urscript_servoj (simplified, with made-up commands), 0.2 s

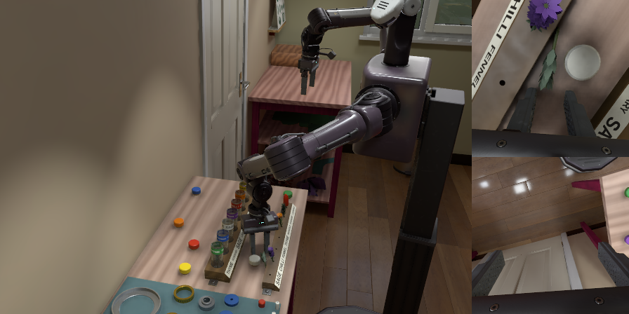R joints 162 56 -146 118 -85 33 135, 397 -319 367, 0 0 -100, 0 100 0, 110. L joints 77 62 -113 108 -67 -18 83, 344 320 16, -9 13 -99, 80 60 0, 32. Torso joints 869. Base. Camera -45 1392 912, 36 -82 -44, -91 -41 1
right: servoj([2.8214, 0.9850, -2.5396, 2.0586, -1.4752, 0.5824, 2.3563])
right: rq_move(0)
left: servoj([1.3360, 1.0796, -1.9742, 1.8835, -1.1740, -0.3121, 1.4409])
left: rq_move(181)
set_torso([0.869])
set_base([0.000, 0.000, 0.0000])

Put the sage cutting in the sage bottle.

right: servoj([2.8224, 0.9865, -2.5399, 2.0600, -1.4757, 0.5822, 2.3566])
left: servoj([1.3550, 0.9394, -2.0055, 1.8140, -1.3134, -0.2937, 1.5187])
set_base([0.000, 0.000, -0.0001])
